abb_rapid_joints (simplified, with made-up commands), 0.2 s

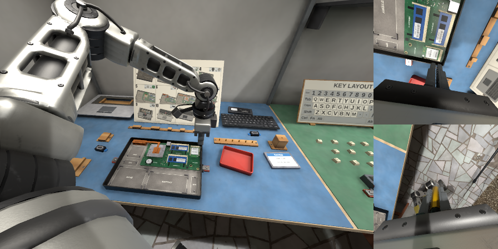R joints 97 78 -71 133 -71 108 80, 289 -290 195, 0 0 -100, -39 -92 0, 16. L joints 120 42 -135 108 -74 62 173, 429 217 59, 1 -1 -100, 87 50 0, 4. Torso joints 302. Base. Head 36 39. Camera 109 50 424, 63 46 -63, 59 -81 0
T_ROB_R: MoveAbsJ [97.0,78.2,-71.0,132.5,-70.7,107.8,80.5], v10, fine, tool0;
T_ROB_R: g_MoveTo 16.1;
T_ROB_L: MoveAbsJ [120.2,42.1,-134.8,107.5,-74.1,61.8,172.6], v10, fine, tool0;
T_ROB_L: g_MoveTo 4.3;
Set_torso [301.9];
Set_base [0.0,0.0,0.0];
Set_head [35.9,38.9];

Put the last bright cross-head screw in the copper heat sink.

T_ROB_R: MoveAbsJ [97.1,78.1,-70.9,132.5,-70.6,107.9,80.6], v10, fine, tool0;
T_ROB_R: g_MoveTo 0.0;
T_ROB_L: MoveAbsJ [125.2,52.6,-138.8,116.4,-78.7,64.0,172.1], v300, fine, tool0;
T_ROB_L: g_MoveTo 0.3;
Set_base [0.1,0.0,0.0];
